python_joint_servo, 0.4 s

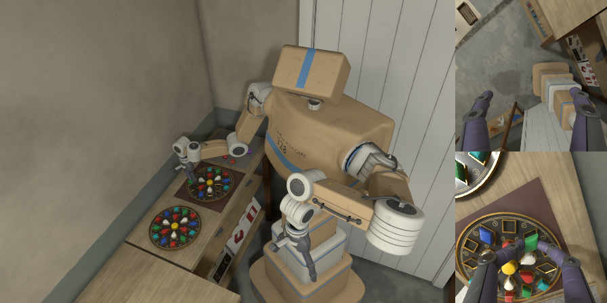R joints 15 14 22 79 41 -101 23, 334 -505 810, 0 1 -100, 4 -100 -1, 17, tips 0 -17 146, 0 16 146. L joints 123 42 -102 127 -84 25 -96, 312 264 1110, 0 0 -100, 0 -100 0, 126, tips 0 75 146, 0 -74 147. Torso joints 584. Base. Camera 662 647 2001, -33 -68 -66, -84 52 -12
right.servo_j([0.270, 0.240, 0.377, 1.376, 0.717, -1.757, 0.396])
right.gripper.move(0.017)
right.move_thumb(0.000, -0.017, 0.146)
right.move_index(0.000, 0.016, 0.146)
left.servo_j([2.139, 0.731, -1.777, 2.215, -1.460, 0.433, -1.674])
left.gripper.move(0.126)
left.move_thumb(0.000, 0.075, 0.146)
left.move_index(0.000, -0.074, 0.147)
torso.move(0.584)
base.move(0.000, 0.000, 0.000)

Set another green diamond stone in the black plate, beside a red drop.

right.servo_j([0.282, 0.205, 0.415, 1.322, 0.703, -1.686, 0.374])
right.gripper.move(0.002)
right.move_thumb(0.000, -0.008, 0.142)
right.move_index(0.000, 0.002, 0.141)
left.servo_j([2.138, 0.730, -1.777, 2.214, -1.460, 0.433, -1.675])
